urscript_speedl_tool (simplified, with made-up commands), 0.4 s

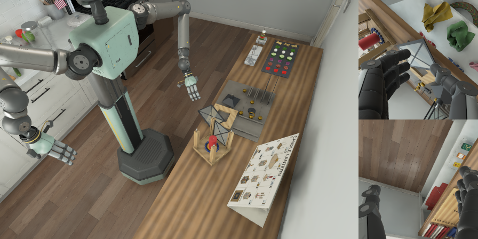R -554 764 411, 1 100 0, 100 -1 -8, 126, tips 0 -75 145, 23 74 147, 0 74 147, -23 74 147. L 54 1083 1006, 33 71 -63, 19 60 78, 33, tips 0 29 145, 23 -21 147, 0 -21 147, -23 -21 147. Base. Camera 1188, -5 80 60, 100 6 0

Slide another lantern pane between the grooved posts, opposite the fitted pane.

right: speedl(in_tool([0.000, 0.000, 0.000, 0.00, 0.00, 0.00]), a=5)
right: rq_move(0)
right: set_thumb([0.000, 0.000, 0.000])
right: set_index([0.000, 0.000, 0.000])
right: set_middle([0.000, 0.000, 0.000])
right: set_ring([0.000, 0.000, 0.000])
left: speedl(in_tool([-0.021, 0.014, 0.008, 0.45, -0.20, -0.52]), a=5)
left: rq_move(201)
left: set_thumb([0.000, -0.003, 0.000])
left: set_index([0.000, 0.003, -0.001])
left: set_middle([0.000, 0.003, -0.001])
left: set_ring([0.000, 0.003, -0.001])
set_base([0.000, 0.000, 0.000])
